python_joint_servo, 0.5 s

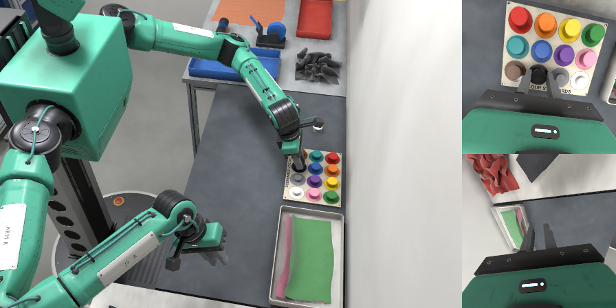R joints 71 75 -74 130 64 -77 -34, 512 -339 151, 42 1 -91, -91 -1 -42, 20. L joints 65 27 -73 90 50 -84 59, 682 105 40, 34 0 -94, 0 -100 0, 31. Torso joints 606. Base. Camera 637 -817 1092, -13 65 -75, 98 19 0
right.servo_j([1.246, 1.301, -1.285, 2.274, 1.123, -1.350, -0.589])
right.gripper.move(0.020)
left.servo_j([1.127, 0.469, -1.271, 1.578, 0.877, -1.472, 1.033])
left.gripper.move(0.031)
torso.move(0.606)
base.move(0.000, 0.000, 0.000)

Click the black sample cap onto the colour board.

right.servo_j([1.245, 1.301, -1.286, 2.274, 1.122, -1.349, -0.589])
left.servo_j([1.128, 0.470, -1.291, 1.571, 0.877, -1.452, 1.039])
left.gripper.move(0.026)
